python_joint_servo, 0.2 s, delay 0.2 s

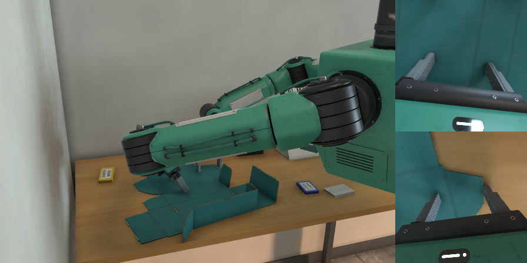R joints 81 19 -108 76 87 -66 79, 646 -72 16, 2 3 -100, -33 -94 -3, 83. L joints 71 30 -92 73 105 -65 -75, 638 105 18, -16 -43 -89, -94 34 0, 99. Torso joints 665. Base. Camera -217 959 649, 63 -70 -34, -75 -66 0
right.servo_j([1.422, 0.331, -1.879, 1.332, 1.511, -1.159, 1.374])
right.gripper.move(0.083)
left.servo_j([1.236, 0.528, -1.605, 1.280, 1.825, -1.126, -1.303])
left.gripper.move(0.099)
torso.move(0.665)
base.move(0.000, 0.000, 0.000)

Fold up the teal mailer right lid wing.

right.servo_j([1.444, 0.328, -1.853, 1.344, 1.527, -1.176, 1.377])
right.gripper.move(0.080)
left.servo_j([1.219, 0.516, -1.613, 1.259, 1.818, -1.115, -1.315])
left.gripper.move(0.100)
torso.move(0.664)
